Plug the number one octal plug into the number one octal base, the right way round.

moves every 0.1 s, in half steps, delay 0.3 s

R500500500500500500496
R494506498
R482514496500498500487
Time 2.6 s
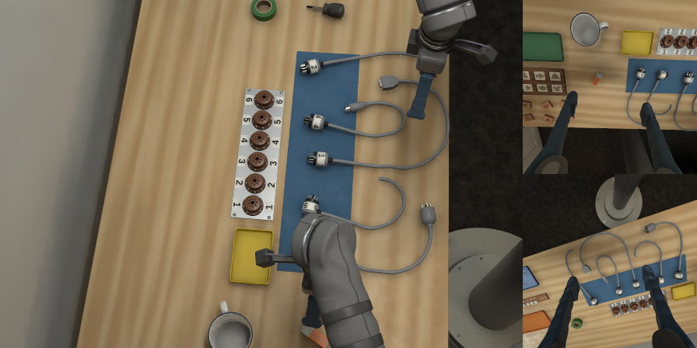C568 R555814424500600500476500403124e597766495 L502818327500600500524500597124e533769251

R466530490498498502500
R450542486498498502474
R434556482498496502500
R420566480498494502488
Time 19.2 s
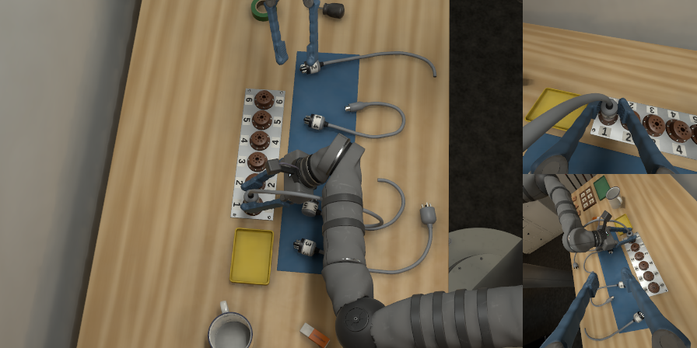C568 R495804434507578438407528525046e572769468 L466862385426567495501508600030e520804306

hold
hold
L500516500
L500520500
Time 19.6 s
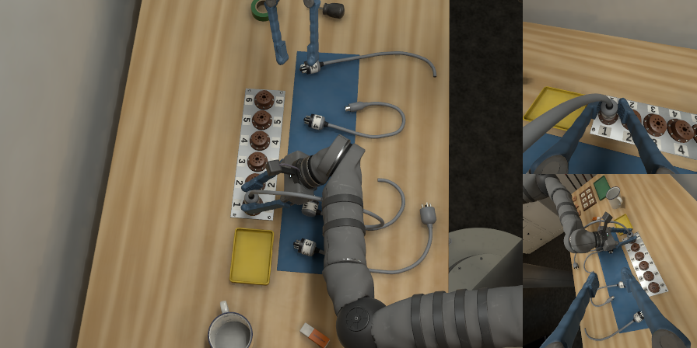C568 R495804434507578438407528525046e572769469 L466863385426567495501508600030e520805306

L500528500
L500532500
L500538500e502506504
L500542500
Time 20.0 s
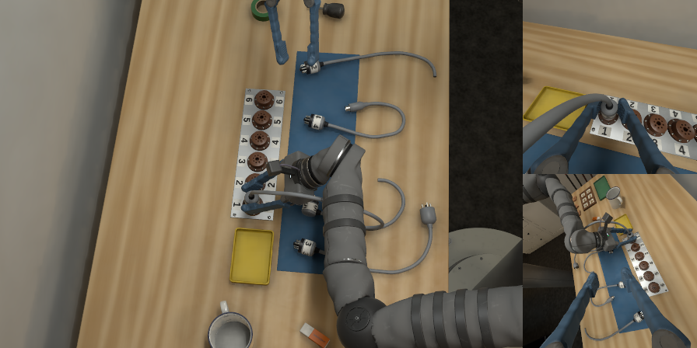C568 R495804434507578438407528525046e572769469 L466864385425566495500508600030e520806306

L500540500
L500536500
hold
hold
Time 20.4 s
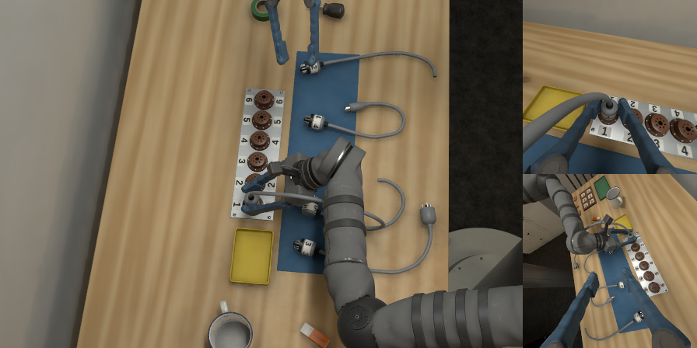C568 R496804434507578438407528525046e572769469 L466865385424565495501508600030e520806306

L500526500
L500514500
L500504500
L500496500
L500492500
R500500500
hold
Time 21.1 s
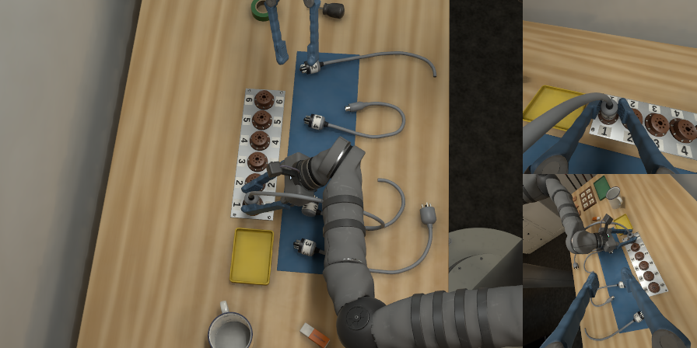C568 R495804434507578438408528525046e572769469 L466865385425566495501508600030e520805306

hold
L500496502
L500498502500500500522
L500500500
hold
R500500500
hold
L502502500
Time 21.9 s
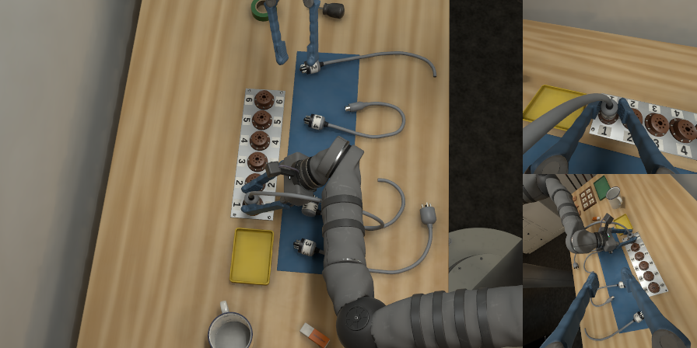C568 R495804434507578438407528525046e572769469 L466865385426567495501508600030e520805306

L504500500
L512494500
L522482502
L538468506502498500500
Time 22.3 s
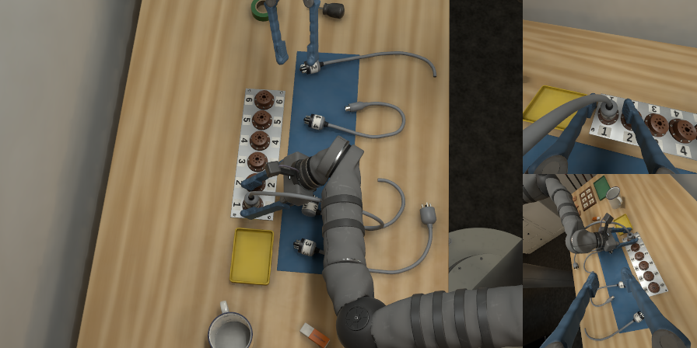C568 R495804434507578438407528525046e572769469 L466865385426567495501508600052e520805306

L548460510506496500500e498496504
L546464520514488502500e500502514
L532476526522478502500
L520490534528472502500
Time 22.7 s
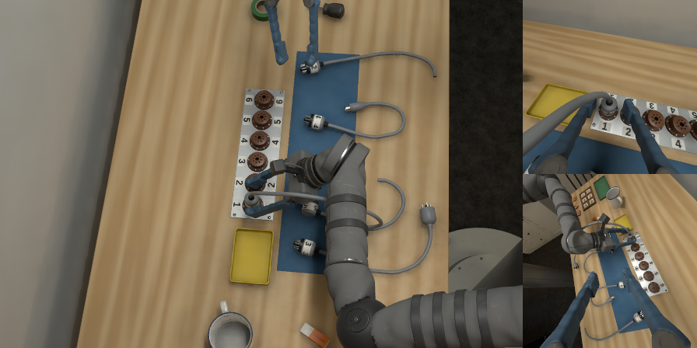C568 R495804434507578438407528525046e572769469 L472860386426567496500506600052e520805306

L514496536532470502500
L510500536532470502500
L510500536532472502500
L508500536532472504500e520534534
